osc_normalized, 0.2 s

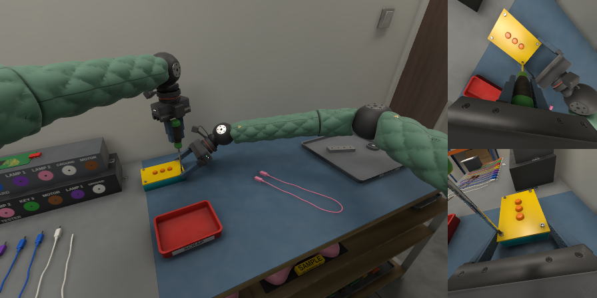R 912 23 32, 13 87 -47, 99 -15 0, 100. L 869 32 184, 0 0 -100, 28 -96 0, 29. Base. Camera 267 210 487, 74 -44 -51, -53 -85 -4

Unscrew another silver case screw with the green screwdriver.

[0.000, 0.000, 0.000, 0.000, 0.000, 0.000, -0.59, 0.003, -0.006, 0.000, 0.002, 0.008, 0.346, 0.81, 0.000, 0.000, 0.000]
